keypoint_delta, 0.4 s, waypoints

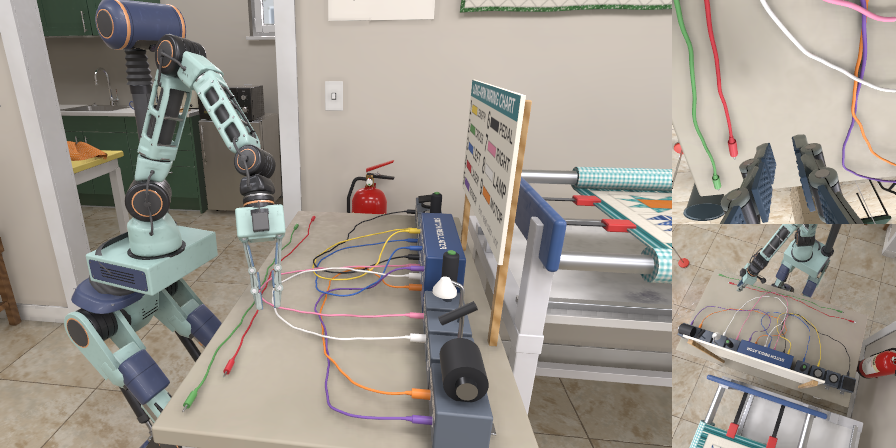R -137 447 779, 12 86 -50, 98 -2 19, 21. Base. Camera 548, 0 35 94, 100 0 0

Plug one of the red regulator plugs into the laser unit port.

R455525427460502513461504489 B500500500
